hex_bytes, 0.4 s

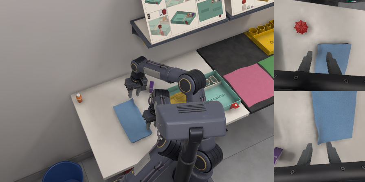R -46 1206 919, -16 98 -7, -89 -18 -41, 34. L 46 1206 721, -16 98 -8, -89 -18 -41, 34. Base. Camera 1274, -2 79 62, 100 2 0

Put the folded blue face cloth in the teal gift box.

8228167C18388256D8A9C8228C77BC8427F8881A75800800800
